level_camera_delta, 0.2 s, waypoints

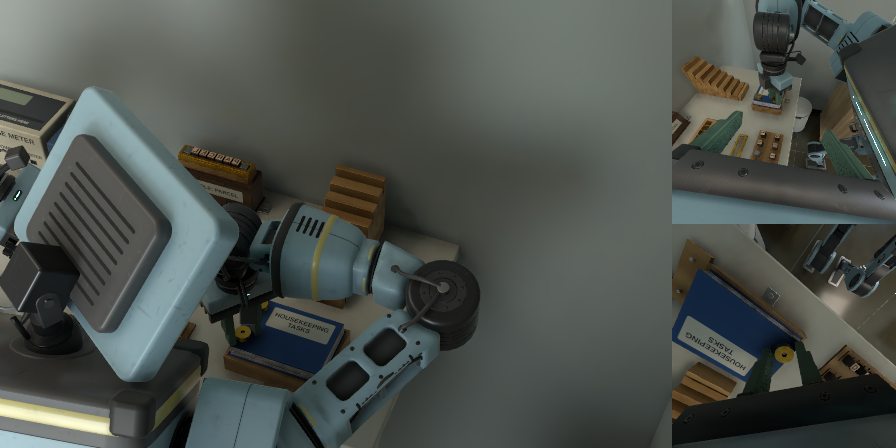R -140 1221 970, 1 100 -1, -88 0 -48, 31. L -361 1040 988, 82 54 -18, -31 14 -94, 110. Base. Camera 1295, 0 71 70, 100 0 0

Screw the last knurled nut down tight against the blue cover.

R500500500500493500482 L500500500
